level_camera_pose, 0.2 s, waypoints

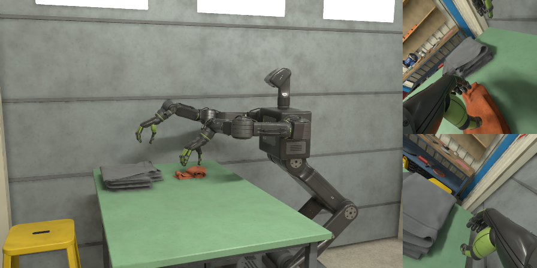R -299 351 1995, -17 98 -6, -95 -17 -26, 40, tips 15 19 125, 21 74 126, 4 74 125, -13 75 122, -28 76 109. L -52 444 1868, -6 100 -2, 94 6 32, 69, tips 15 -5 124, 21 -89 126, 4 -89 125, -13 -90 122, -27 -90 109. Base. Camera 1329, 0 16 99, 100 0 0
R425588749483598494405483474040t500500500i500500500m500500500r500500500l500500500 L487611717494600498594506532069t500500500i500500500m500500500r500500500l500500500 B500500500

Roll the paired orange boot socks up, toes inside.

L488611718494600498594506532077t500505500i500495500m500495500r500495500l500495498
